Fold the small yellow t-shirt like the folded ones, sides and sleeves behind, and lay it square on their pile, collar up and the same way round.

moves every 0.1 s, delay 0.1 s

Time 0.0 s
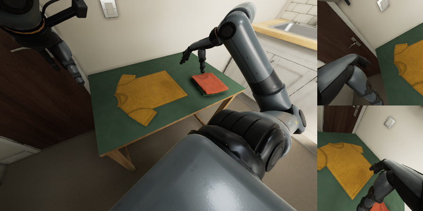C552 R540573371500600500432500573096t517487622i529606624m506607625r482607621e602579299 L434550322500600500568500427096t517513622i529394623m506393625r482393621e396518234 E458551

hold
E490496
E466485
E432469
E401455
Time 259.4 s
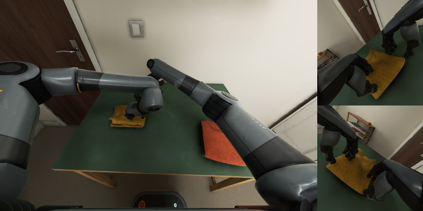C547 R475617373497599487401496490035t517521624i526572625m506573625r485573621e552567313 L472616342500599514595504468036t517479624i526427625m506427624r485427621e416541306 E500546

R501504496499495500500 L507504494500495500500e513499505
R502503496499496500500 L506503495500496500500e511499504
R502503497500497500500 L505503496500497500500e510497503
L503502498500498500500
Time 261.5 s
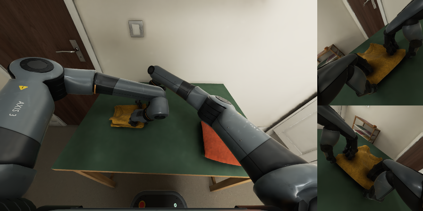C547 R476627371496599486402494482035t517521624i526572625m506573625r485573621e548571312 L475626340496599515597507476036t517479624i526427625m506427624r485427621e426540310 E500546

hold
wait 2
R499500500 L499501499
hold
R499500500
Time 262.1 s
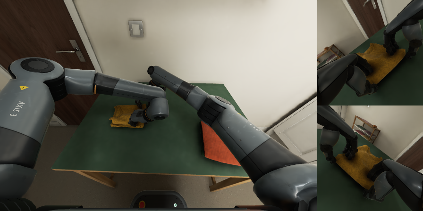C547 R476627371496599486402494482035t517521624i526572625m506573625r485573621e548571312 L475626339496599515597507476036t517479624i526427625m506427624r485427621e426540310 E500546

hold
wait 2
R500502500 L500501500
R500503499 L500503500
R500504499 L500504500
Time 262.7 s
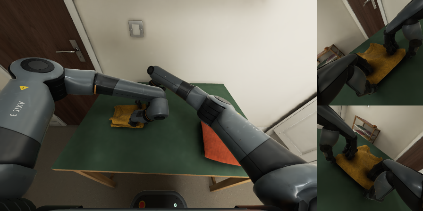C547 R476627371496599486402494482035t517521624i526572625m506573625r485573621e547571312 L475626339496599515597507476036t517479624i526427625m506427624r485427621e426541310 E500546

R500505500 L500504501
R500505499 L500503501
R500504499 L499503500
L500503500m500500501
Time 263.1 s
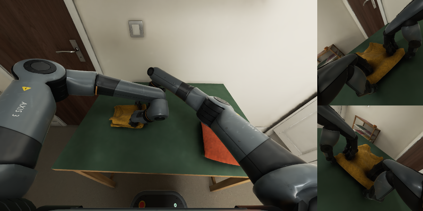C547 R475629370496599486402493482035t517521624i526572625m506572624r485573621e547572312 L475627340496599515597507476036t517479624i526427625m506427624r485427621e426541310 E500546

R500504500499500500500i500501500
L500503501
hold
R500504500
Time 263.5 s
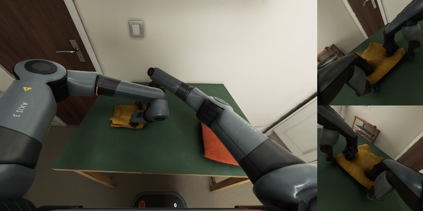C547 R475629371495599485402493482034t517521624i526572625m506572624r485573621e547572312 L475628340496599515597508477036t517479624i526428625m506427625r485427621e426542310 E500546

Rm500502501 L500503501
L500504501
R501505499i500502500 Li500499500
hold
Rm500503502
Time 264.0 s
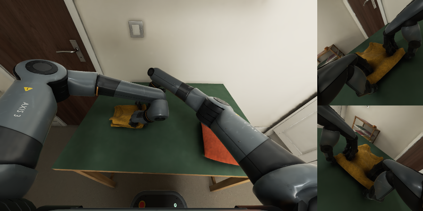C547 R475629371495599486402492482035t517521624i526572624m506572624r485573621e547572312 L474628340496599515597508477036t517479624i526428625m506428624r485427621e427542311 E500546

R500504500i500502501
hold
Rm500503502 Lm500499501
Ri500501500 L500503501499500499500
hold
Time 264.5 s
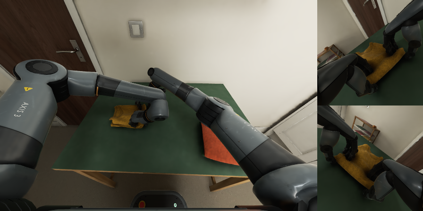C547 R475629371495599486402492482035t517521624i526573625m506572624r485573621e547572312 L474628340496599515597508477036t517479624i526427624m506427624r485427621e427542311 E500546

Rm500504502
Rt500501500i500499500m500502502 Lr500501500
Rt500505500i500495500m500496501r500495500 Lt500495500i500504500m500505500r500505500
Rm500495500
Rt500505500i499494500m500495500r500495500 Lt500495500i500504500m500505500r500506500
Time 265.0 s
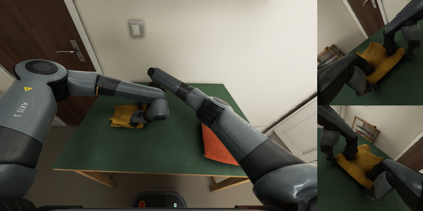C547 R475629371495599486402492482029t517525624i526570625m506569625r485570621e547572312 L474628340496599515597508477030t517476624i526430625m506430624r485431621e427542311 E500546

Rt500504500i499494500m500495500r500495500 Lt500496500i500504500m500505500r501506500
R503505500t500504500i499494500r500495500 L501504500t500496500i500504500m500505500r501506500
Rt500504500i499494500m500501500r500495500 Li500504500m500499500r501506500
Rt500504500i499493499r500495500 Lt500496500i500505500m500499500r501506500
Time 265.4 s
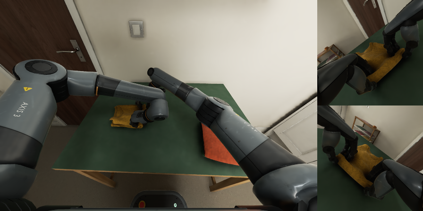C547 R475629371495599486402492482021t517528624i525565625m506566624r486565621e547572312 L474628340496599515597508477024t517472624i525433625m506432625r486437621e427542311 E500546

Rt500505500i499492499r500495500 Lt500496500i500505500r501506500
Rt500505500i499492499r500495500 Lt500496500i499506500r501506499
Rt500505500i500498499r500494500 Lt500496500i499506500m500499501r501506499
Rt500506500r500494500 L501504501t500495500i499507500r501506500
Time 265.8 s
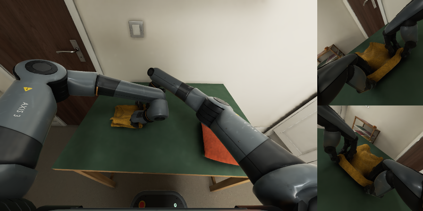C547 R475629371495599485402492482015t517533624i525561626m506568624r486559621e547572312 L474628340496599515597508477019t517468624i525436625m506430624r487444621e427542311 E500546

R503506501t500506500m500502501r500494500 Lt500495500i499508499
Rt500506500r501494500 Lt500494500i500504499r500505500
R502505500t500507499i500498500r501494500 Lt500494499r500505499
Rt500508499i500498500r500495500 Lt499493499
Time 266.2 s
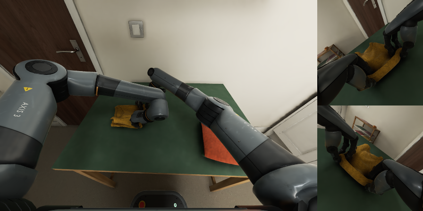C547 R475629371495599485402492482012t517538625i525563625m506569624r487551621e547572312 L474628340496599515597508477014t517464624i525438626m506430624r487451621e427542311 E500546

R501505501t500508499 L501504500t499493499r500502500
Ri500497499m500501501r500503500
Rt502514495i499490497m500497500r499510499 Lt500494500
Rt503524489i499483495m500494499 Lt500493499
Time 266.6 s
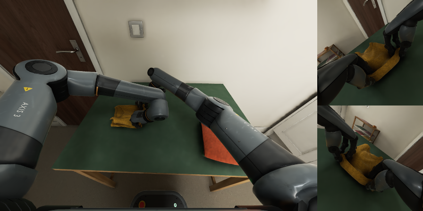C547 R475629371495599485402492482009t516541625i525563625m506569624r487550621e547572312 L474628340496599515597508477011t517461624i525438626m506430624r487452621e426542311 E500546

Rt504530485i498480493m500492498 Lt500494499i500506498r499493500
R501506500 Lt501485494i499513496m500504499r499490500
Lt503476489i498518494m500507498
Rt505526487 Lt504470485i498522492m500509498
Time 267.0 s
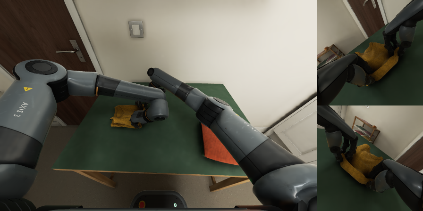C547 R475629371495599485402492482004t516545623i525563626m506568624r486558620e547572312 L474628340496599515597508477007t517457624i525438626m506430624r487445621e427542311 E500546

R501505501 Lt504472486m500508498
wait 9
R502505501 L501505501
hold
L501504500
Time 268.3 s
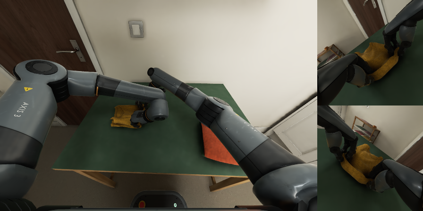C547 R475629371495599485402492482004t516545623i525563626m506568624r486558620e547572312 L474628340496599515597508477005t516456623i525438626m506432624r487443621e427542311 E500546

R502506501
hold
hold
hold
hold
hold
hold
hold
hold
hold
hold
hold
hold
hold
hold
R501505501
hold
L500504500
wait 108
R503502501500500500500 L502501501499500500500
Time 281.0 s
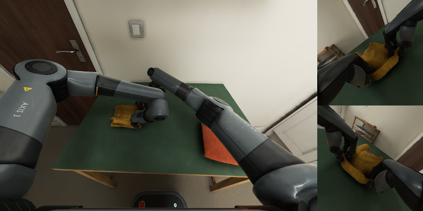C547 R475629371495599485402492482004t516545623i525563626m506568624r486558620e547572312 L474628340496599515597508477005t516456623i525438626m506432624r487443621e426542311 E500546

R505499501501500501500 L504497501499500502500
R507496502501500502500 L506495502499501502500
R508493502500501503500 L507493502499501502500
R508492502500501503500 L507492501500500503500
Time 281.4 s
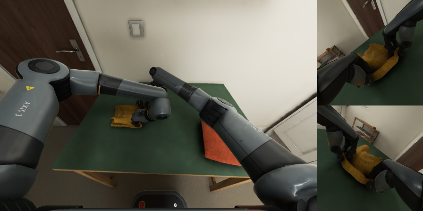C547 R477627371492599486402490482003t515545623i525563626m506568624r486559621e552573311 L476626340493599514597510476004t516456623i525438626m506433624r487443621e429541311 E500546

R507492501500500503500 L508492501500500503500e515492502
R508492502500500503500 L508492502500501503500e515489501
R509494502500500502500 L508493502e515491501
R511495503500500502500 L510494503500501502500e516493501
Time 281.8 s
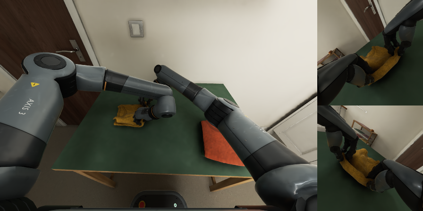C547 R480624371488598486403486483003t515545623i525563626m506568624r486559621e555573311 L479622341489598514596514476004t516456623i525438626m506433624r487443621e434538311 E500546

R511494503500500503500 L511495504500501503500e519493501
R514495504500501503500 L512496504500501503500e520492500
R516495505500501502500 L514495505501501502500e520494500
R516496505500501502500 L515496505501501502500e520494499
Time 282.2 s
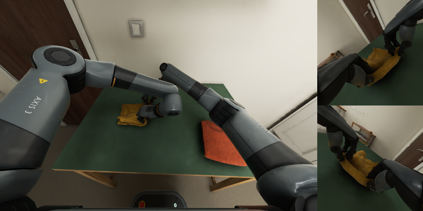C547 R486622373484598486403482484003t515545623i525563626m506568624r486559621e559574311 L484620343485598514595518475004t516456623i525438626m506432624r487443621e441535311 E500546

R516496505500501502500 L515496505500502502500e522492498
R517497505500501502500 L515497505e520494498
R518498505500502501500 L515497505500502501500e516499499
R518499505500502500500 L515498505500502501500e514504500
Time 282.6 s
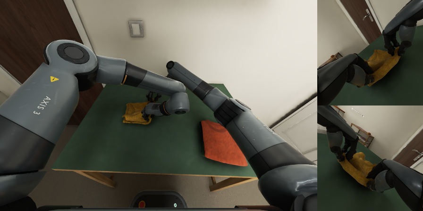C547 R493620376481597487403479485003t515545623i525563626m506568624r486559621e564574311 L490619345483597515594520473004t516456623i525438626m506432624r487443621e450532311 E500546

R517498505500502500500 L516499505500502500500
R518498504500502501500 L516499505500503500500
R519499504500502501500 L516499505500503500500
R520499505500503500500 L516499504501503500500
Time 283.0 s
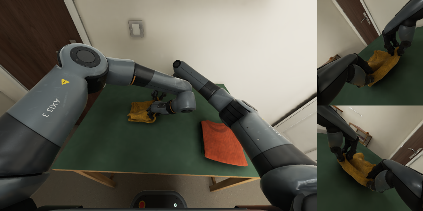C547 R501620378480597487403479489003t515545623i525563626m506568624r486559621e568574310 L497618348483597515593521469004t516456623i525438626m506432624r487443621e456534311 E500546

R519498505500503500500 L516499504501503500500
R520498504500504500500 L517499505500504500500
R520499504500504500500 L516499505500504500500
R520500504500503500500 L516499505500504501500
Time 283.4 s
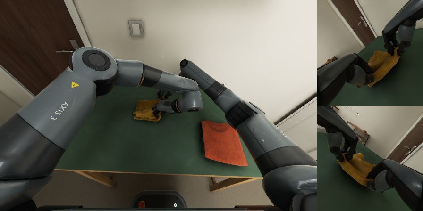C547 R510619380479597489403478495003t515546623i525563626m506568624r486559621e575575308 L505618350484597517591521464004t516456623i525438626m506432624r487443621e463535310 E500546

R519499504500503501500 L515499505500504501500
R519499504500504501500 L515500504500504500500
R519500504500504500500e511497497 L515500504501504500500
R519500503500504500500 L515500504501504500500
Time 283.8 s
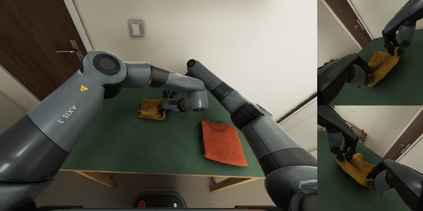C547 R517619382478597490403477499003t515546623i525563626m506568624r486559621e578575307 L511618352484597517589522460004t516456623i525438626m506432624r487443621e467537309 E500546

R519499503500503500500 L515499504500504500500
R519500503500503500500 L515499504500504500500
R518500503500504500500 L514500504500504500500
R518500503500504500500 L513500504500504500500
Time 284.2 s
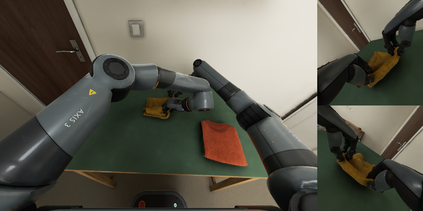C547 R526619384477597491403477504003t515546623i525562626m506568624r486559621e582574306 L518617354484597518586523455004t516456623i525438626m506432624r487443621e472538308 E500546

R518499502500504500500 L513500504500504500500
R517499502500504500500 L513500503501505500500
R516500502500504500500 L512499503501505500500
R516500502500504500500 L512499503500504500500
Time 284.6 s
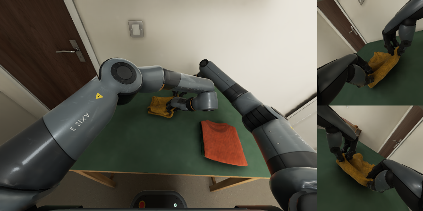C547 R533619385476597492403477510003t515546623i525562626m506568624r486559621e586575304 L523618356485597520583523450004t516456623i525438626m506432624r487443621e476540306 E500546

R516500502501504500500 L511500503500504500500
R515499502501504501500 L511500503500504500500
R514499501500504501500 L510500503500504500500e504506499
R513500501500504500500 L510499503500504500500e503506499
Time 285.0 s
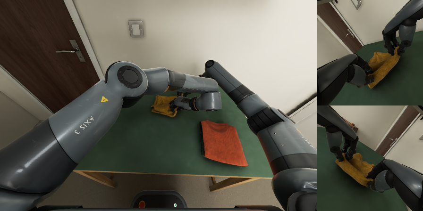C547 R540619386475597495404476517003t515546623i525562626m506568624r486559621e591575301 L529617358486597520580523444004t517456623i525438626m506433624r487443621e480542305 E500546

R512500501500503500500 L509500503501504500500e503506499
R512499501500503500500 L508500502501504500500e503506500
R511499501500503500500 L507500502500503500500e502506500
R510500501500503500500 L507500502500503500500e503507500
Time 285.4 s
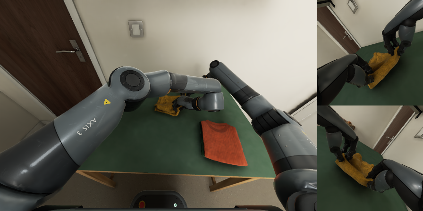C547 R545619386475597496405476521003t514546623i525562625m506568624r486559621e593575300 L532617359487597522577524441004t517456623i525438626m506433624r487443621e481544304 E500546

R510500500500503500500 L507500502500503500500e503505499
R510500500500503500500 L507500502500503500500e501505499
R508500500500502500500e505496498 L506500501e501504500
R504500500 L503500500500501500500e500504500
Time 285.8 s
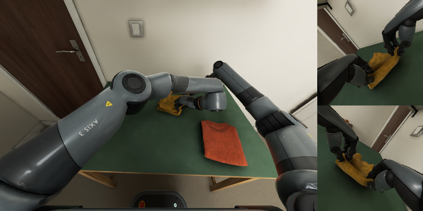C547 R549619387474597497406476525003t514546623i525562625m506568624r486559621e595575298 L535617360487597522574524438004t517456623i525438626m506433624r487443621e482546304 E500546

L500499500500501500500e500500501
R500500500 L499500500
hold
hold
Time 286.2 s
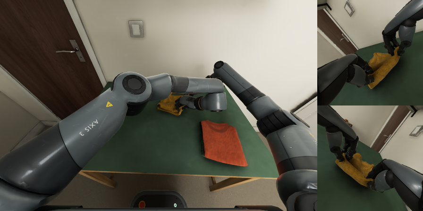C547 R550619387474597497406476526003t514546623i525562625m506568624r486559621e596574298 L536617360488597522574524437004t517456623i525438626m506433624r487443621e482547304 E500546

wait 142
R497500501 L498500501 B500500499
R496500501 L496500501500499500500 B500500495
R495500501 L496500501 B500500491
R495499501500499500500 L496500500 B500500486
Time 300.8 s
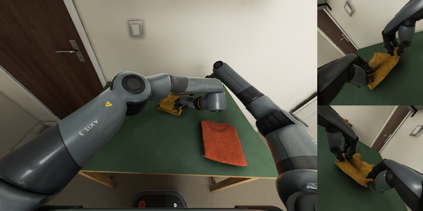C547 R549619387474597497406476526003t514546623i525562625m506568624r486559621e596574298 L535618360488597522574524437004t517456623i525438626m506433624r487443621e482547304 E500546

R493499502 L494500501500499500500 B500500483
R490500503500498500500 L491499502500498500500 B500500481
R485500504500497500500 L487499503500497500500 B500500480
R481499505500497500500 L484500503500497500500 B500500479
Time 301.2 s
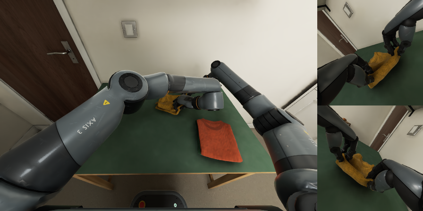C547 R545619388474597496406476523003t514546623i525562625m506568624r486559621e592574300 L532617361487597522576524439004t517456623i525438626m506433624r487443621e479546306 E500546

R478500506500496500500 L482500503500497500500 B500500478
R477500506501496500500 L481500503500496500500 B500500478
R477500505501496500500 L481500503500496500500 B500500479
R477499504500496500500 L481500503500496500500 B500500480
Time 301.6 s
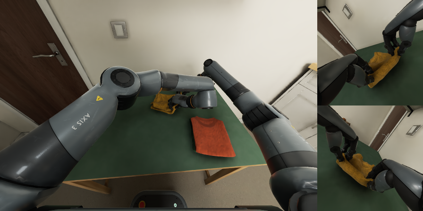C547 R536619390475597495405476518003t514546623i525562625m506568624r486559621e584573305 L524618362486597521579524444004t517456623i525438626m506433624r487443621e474545308 E500546

R477499504500496499500 L481499503500496500500 B500500482
R478499504500497499500 L481499502500496501500 B500500484
R479500503500497500500 L483500502499497501500 B500500487
R482500503500497500500 L485500502499497500500 B500500490
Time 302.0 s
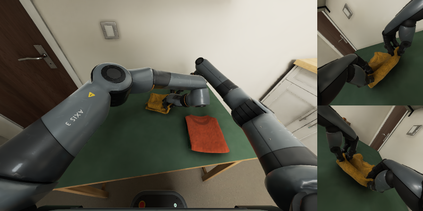C547 R527619392475597494404476513003t514546623i525562625m506568624r486559621e577572309 L517617363485597521582524448004t517456623i525438626m506433624r487443621e469544310 E500546

R485500502500497500500 L488500501 B500500494
R488500501 L489500500500498500500
R490499501500499500500 L491500500
R492499501501499500500 L494500501500499500500
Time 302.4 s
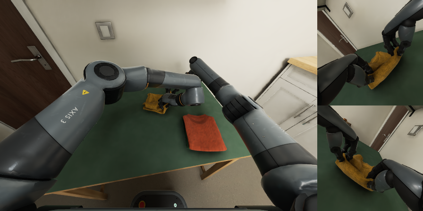C547 R520619393475597492403476509003t514546623i525562625m506568624r486559621e569570311 L511618364484597519584524451004t517456623i525438626m506433624r487443621e465543311 E500546

R494500501501499500500 L496500500500499500500
hold
hold
R501499500
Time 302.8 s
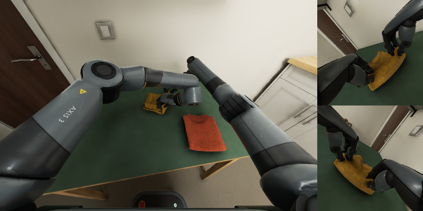C547 R518619393476597493403476508003t514546623i525562625m506568624r486559621e567569312 L509618364484597519584524452004t517456623i525438626m506433624r487443621e463543311 E500546

hold
hold
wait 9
R504499501500501500500 L503500501501501500500
R507499501500502501500 L506500502501502500500
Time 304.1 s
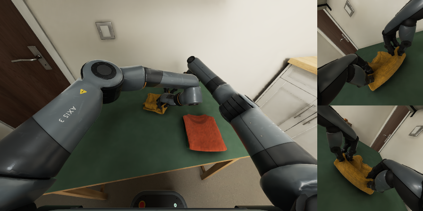C547 R518619393476597493403476508003t514546623i525562625m506568624r486559621e567569312 L509618364484597519584524452004t517456623i525438626m506433624r487443621e463543311 E500546

R510499502500502501500 L508499502501502501500
R511499502500502501500 L509499502500502501500
R511498502500502501500 L509499503500503501500
R512499502501502501500 L509499503501503501500
